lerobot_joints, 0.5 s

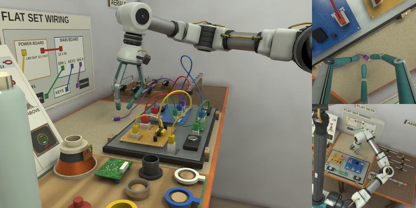R joints 112 31 -78 86 -94 93 -158, 691 -46 796, 15 9 -98, 83 53 18, 29, tips 0 -20 200, 23 13 200, -13 8 199. Torso joints 116. Base. Camera 315 671 1042, 32 -90 -29, -94 -34 1
{"j1.pos": 111.6, "j2.pos": 31.2, "j3.pos": -78.4, "j4.pos": 85.7, "j5.pos": -94.1, "j6.pos": 92.8, "j7.pos": -158.3, "grip.pos": 16, "thumb_x.pos": 0.0, "thumb_y.pos": -20.2, "thumb_z.pos": 199.9, "index_x.pos": 23.1, "index_y.pos": 13.3, "index_z.pos": 199.9, "middle_x.pos": -13.2, "middle_y.pos": 7.8, "middle_z.pos": 199.5, "t1.pos": 116.3, "forward.pos": 0.0, "left.pos": 0.0, "turn_left.pos": 0.0}

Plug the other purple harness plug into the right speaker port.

{"j1.pos": 110.3, "j2.pos": 30.4, "j3.pos": -79.9, "j4.pos": 86.1, "j5.pos": -96.0, "j6.pos": 92.0, "j7.pos": -161.0, "grip.pos": 16, "thumb_x.pos": 0.0, "thumb_y.pos": -20.8, "thumb_z.pos": 200.2, "index_x.pos": 23.2, "index_y.pos": 13.4, "index_z.pos": 199.9, "middle_x.pos": -13.2, "middle_y.pos": 8.6, "middle_z.pos": 199.4, "t1.pos": 116.4, "forward.pos": -0.1, "left.pos": 0.0, "turn_left.pos": 0.0}
